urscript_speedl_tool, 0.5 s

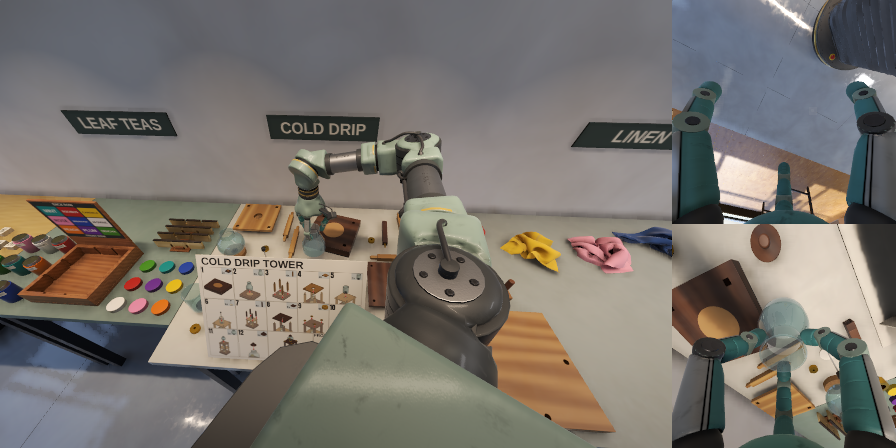R -79 538 539, 0 100 0, -93 0 -36, 44, tips 0 -31 146, 25 14 146, -26 15 146. L -355 324 -495, 0 100 0, 55 0 84, 142, tips 0 82 147, 71 -41 147, -71 -41 147. Base. Head -57 43. Camera 697, 0 69 73, 100 0 0

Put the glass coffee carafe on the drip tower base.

speedl(in_tool([-0.146, -0.159, 0.007, 0.01, 0.01, 0.21]), a=5) # right
rq_move(203) # right
set_thumb([0.000, 0.000, 0.000]) # right
set_index([0.000, 0.000, 0.000]) # right
set_middle([0.000, 0.000, 0.000]) # right
speedl(in_tool([0.001, 0.001, -0.001, 0.00, 0.00, 0.00]), a=5) # left
rq_move(0) # left
set_thumb([0.000, 0.000, 0.000]) # left
set_index([0.000, 0.000, 0.000]) # left
set_middle([0.000, 0.000, 0.000]) # left
set_base([0.000, 0.000, 0.000])
set_head([0.00, 0.00])
